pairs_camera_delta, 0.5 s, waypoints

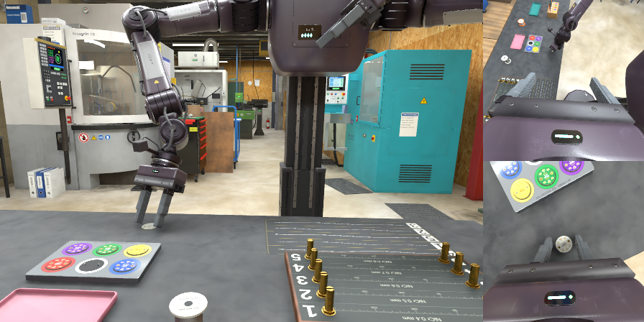R -207 131 684, -21 94 -27, -90 -8 42, 46. L 203 -287 707, -74 67 11, -1 -18 98, 110. Camera 277, 1 -98 -19

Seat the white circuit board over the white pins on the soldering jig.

R: position x=+0 y=+4 z=+2 rotation rx=-0.1 ry=+0.0 rz=+0.2 grip=-16 | L: position x=+1 y=+0 z=+1 rotation rx=-0.1 ry=+0.0 rz=+0.1
